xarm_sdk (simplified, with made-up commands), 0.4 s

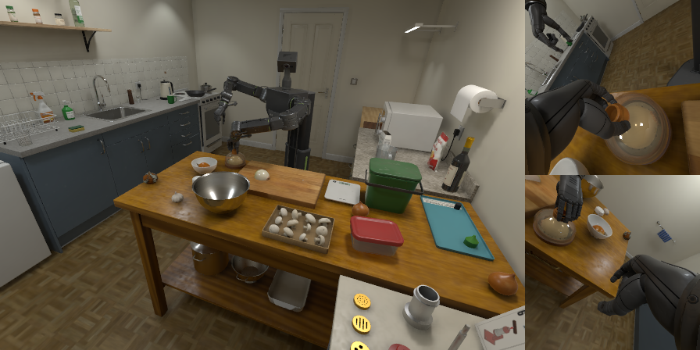R 477 -171 193, 0 0 -100, 87 50 1, 26, tips 13 13 105, 12 65 105, 5 36 62, -9 34 55, -18 32 50. L 517 117 94, 0 -2 -100, 25 97 -2, 34, tips 21 -17 104, 19 -64 106, 1 -63 105, -11 -53 101, -24 -57 91. Base. Camera 1203 1442 693, -50 -74 -46, -84 55 3
right.set_servo_cartesian([476.8, -171.2, 193.1, 179.7, -0.1, 119.8])
right.set_gripper_position(269)
right.move_thumb(12.5, 12.8, 104.7)
right.move_index(12.5, 65.5, 105.2)
right.move_middle(5.5, 36.3, 62.5)
right.move_ring(-8.7, 33.9, 55.3)
right.move_little(-18.1, 32.4, 50.4)
left.set_servo_cartesian([517.1, 117.3, 94.5, -179.1, 0.1, 165.8])
left.set_gripper_position(357)
left.move_thumb(21.2, -17.0, 104.1)
left.move_index(18.7, -64.2, 105.6)
left.move_middle(1.3, -62.7, 105.0)
left.move_ring(-10.8, -53.4, 101.4)
left.move_little(-23.6, -57.3, 91.5)
base.move(0.0, 0.0, 0.0)

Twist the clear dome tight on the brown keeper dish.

right.set_servo_cartesian([476.9, -170.7, 193.2, 179.7, -0.1, 119.8])
right.set_gripper_position(267)
right.move_thumb(12.6, 12.4, 104.4)
right.move_index(12.5, 65.3, 105.2)
right.move_middle(5.5, 36.3, 62.6)
right.move_ring(-8.8, 34.0, 54.6)
right.move_little(-17.7, 32.9, 50.1)
left.set_servo_cartesian([516.0, 117.5, 91.2, -179.2, -0.2, 165.2])
left.set_gripper_position(506)
left.move_thumb(18.2, -7.3, 104.1)
left.move_index(18.1, -72.9, 105.1)
left.move_middle(1.8, -72.7, 104.8)
left.move_ring(-10.7, -66.2, 101.9)
left.move_little(-23.6, -69.8, 91.5)
base.move(0.0, -0.1, 0.0)
